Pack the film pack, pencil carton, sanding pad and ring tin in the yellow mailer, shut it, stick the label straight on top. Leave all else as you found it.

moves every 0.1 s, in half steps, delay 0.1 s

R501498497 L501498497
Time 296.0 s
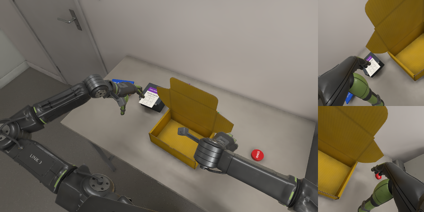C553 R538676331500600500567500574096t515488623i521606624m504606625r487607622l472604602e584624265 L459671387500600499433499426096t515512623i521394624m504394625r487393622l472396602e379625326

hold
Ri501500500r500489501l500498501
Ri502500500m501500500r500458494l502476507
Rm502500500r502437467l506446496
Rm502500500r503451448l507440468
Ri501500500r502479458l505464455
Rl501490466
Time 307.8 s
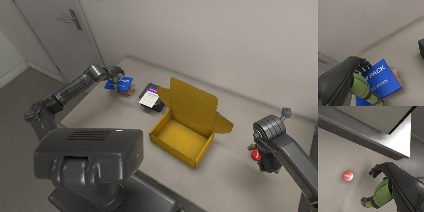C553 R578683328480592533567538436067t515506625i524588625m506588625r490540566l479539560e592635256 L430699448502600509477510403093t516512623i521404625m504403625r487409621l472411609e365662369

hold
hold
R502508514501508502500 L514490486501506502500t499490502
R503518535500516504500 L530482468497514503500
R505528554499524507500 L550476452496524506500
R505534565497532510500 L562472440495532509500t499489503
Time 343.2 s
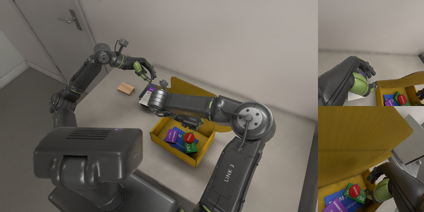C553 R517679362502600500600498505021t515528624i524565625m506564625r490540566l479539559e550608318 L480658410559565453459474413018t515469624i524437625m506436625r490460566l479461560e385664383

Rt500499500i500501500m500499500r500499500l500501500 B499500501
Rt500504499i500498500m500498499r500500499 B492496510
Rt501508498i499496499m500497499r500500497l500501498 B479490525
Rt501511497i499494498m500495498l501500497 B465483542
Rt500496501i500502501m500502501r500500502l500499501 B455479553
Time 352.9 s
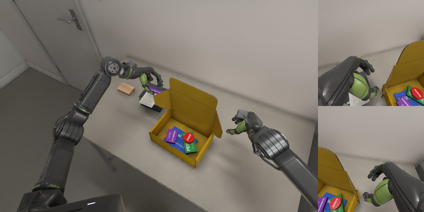C553 R556667352454583532561504579040t515519624i523574625m506575625r490540566l479540559e594630246 L484667403545583467444497417040t514481624i524426626m506426625r490460566l478461559e404657346

R497498499
R494498502500498500500 L501498497500502500500
R484498513500492500500 L514498492500508500500
R471498525500486500500 L530498484498514501500
R462498528500482500500 L535500475498518501500
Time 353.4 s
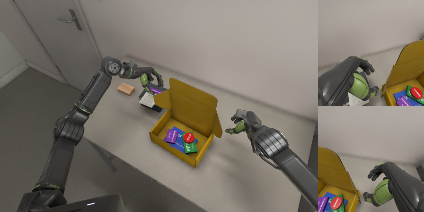C553 R553666354453583530558504581040t515519624i523574625m506575625r490540566l479540559e593630249 L487667402544583465441497419040t514481624i524426626m506426625r490460566l478461559e407656346

R455498522500482500500 L532500466500518500500
R449498512506484498500 L526500457505516496500
R447498506510488494500 L521500451510512492500t501500500
R448502499513490490500 L513502452515510490500
R451504496516490487500 L508504456518510486500
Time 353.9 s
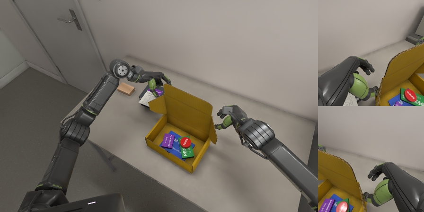C553 R541667358451583527546498589040t515520624i523574625m506575625r490540566l479540559e591629256 L495668392541583463430502428040t514481624i524425626m506426625r490460566l478461559e407662345

R460508486521492483500 L497508460522508485500e457542485
R471512475526494479500 L484510465525506481500e447544480
R477514468526492479500 L478512466527508481500
R475514469524490480500 L476516467527512483500
R477520470517482483500 L477522470522520491500
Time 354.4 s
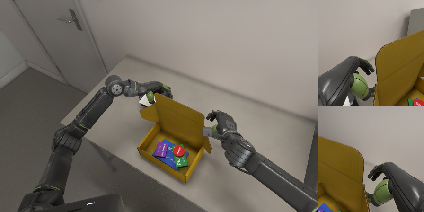C553 R533670354463583541536472589040t515520624i523574625m506575625r490540566l479540559e593634253 L493671383551583478427528437040t515481624i524425626m506426625r490460566l478461559e394674339

R481526473505472485500 L480528476515528500500
R490528480497468486500e501494487 L485526484511532506500
R496524484496468489500 L487524490508532510500
R496522484493470492500 L487522490504530511500
R493526483491472495500 L486526486503526512500
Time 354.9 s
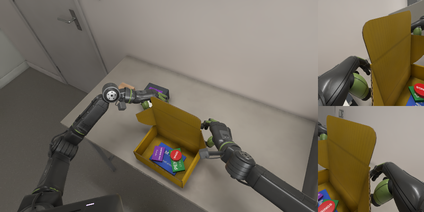C553 R530677348464587534509467594040t515520624i523574625m506575625r490540566l479540559e593633249 L488678378544587476414533462040t515481624i524425626m506426625r490460566l478461559e394675338

R487532479489480500500 L483534483498520512500
R485536480488488503500 L482538481494512511500
R486534482487494505500 L486536482489506511500
R490530487488498507500 L490530487488502509500
R494518491491500506500 L495518493491500506500
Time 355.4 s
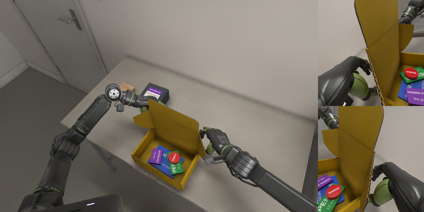C553 R527687343459589519496478597040t515520624i523574625m506575625r490540566l479540559e593633250 L484688374531589467406522473040t515481624i524425626m506426625r490460566l478461559e394677338

hold
hold
hold
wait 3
L499496498
hold
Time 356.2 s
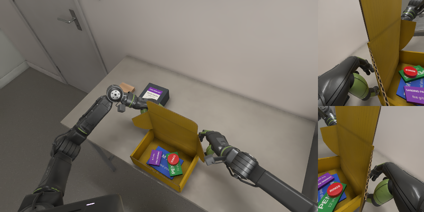C553 R527688342457589517496480598040t515519624i523574625m506575625r490540566l479540559e593633250 L484689374530589464406520472040t515481624i524425626m506426625r490460566l478461559e394677338

hold
hold
L490502502501494502500
R499500498 L480506504500488506500
R504508499495502498500 L471512507499482509500
R510518498488506498500 L468516506498478512500
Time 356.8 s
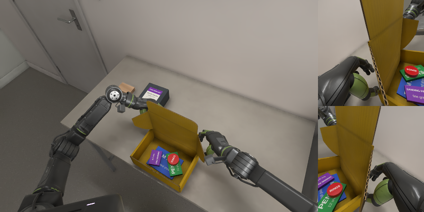C553 R527689342457589516497480598040t515520624i523574625m506575625r490540566l479540559e593633251 L481690374529590466407517467040t515481624i524425626m506426625r490460566l478461559e391677337

R509528496488514498500 L472528500497474508500
R503536490491520499500e498514512 L480534493497474503500
R495536487496524500500 L487532488497476499500
R491530488501524502500 L493524488499478498500
R490518496503520501500 L502514488499482498500
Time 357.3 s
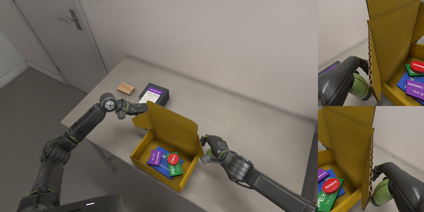C553 R528697341460590516512488598040t515520624i523574625m506575625r490540566l479540559e593638252 L476698374532590471417513446040t515481624i524425626m506426625r490460566l478461559e382681332

R491506504501514502500 L512504491499488498500
R504500516 L519500505499494498500
R520498524 L525500520
R532498530502500499500 L533498528
R534498532 L536498531
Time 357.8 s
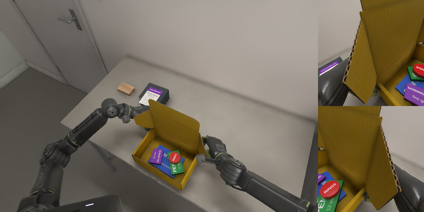C553 R530699345461590520521487597041t514519624i523574625m506575625r490540566l479540559e593639255 L481700376536589473421513440040t515481624i524425626m506426625r490460566l478461559e387681333

R534498532 L536498531
R534498532 L534498532t501499501
R534496532t501501500 L534498532
R534496532e495484515 L534498532
R533498530t502501500e495482515 L531498529
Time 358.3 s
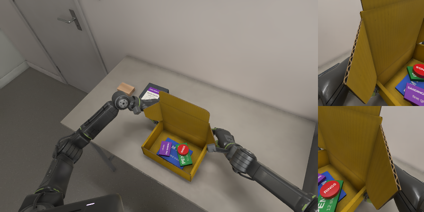C553 R540699354461590520521487597041t514519624i523574625m506575625r490540566l479540559e592636257 L491700385535590472421513440040t515481625i524425626m506426625r490460566l478461559e399679338

R529496525e493484516 L525498524502498499500
R525494507 L506494519
R522486491500502500500 L484486515
R525468481500508500500 L470468516502494499500t500500499e481480506
R528454478501512502500t499500500 L467454520499488498500
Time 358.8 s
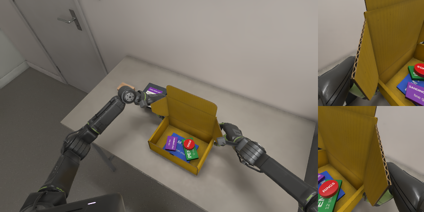C553 R548697357461590521522487597040t516520624i523574625m506575625r490540566l479540559e592633255 L493698391535590473422513439040t515480625i524425626m506426625r490460566l478461559e402676340

R530440477501516504500 L465438520497482497500
R532432477500520504500 L463430519495478498500t500501500
R520424475497524510500 L465424510490476497500
R507424474493526516500 L468426496484474498500
R498428473492526518500 L473428487480474497500
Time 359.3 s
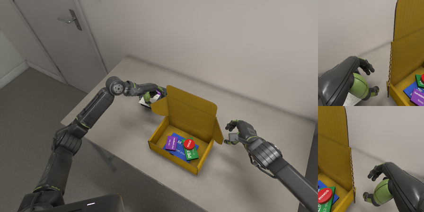C553 R555680351460587527540490591040t515520624i523574625m506575625r490540566l479540559e594631243 L485681396542587476435510425040t515481624i524425626m506426625r490460566l478461559e395668341

R494436474492524518500 L477434486480476497500
R494450479493520516500 L481450486483480500500
R494464485496514512500e498486490 L487464490489486500500
R495480493498506505500e499488496 L493482494493494499500
hold
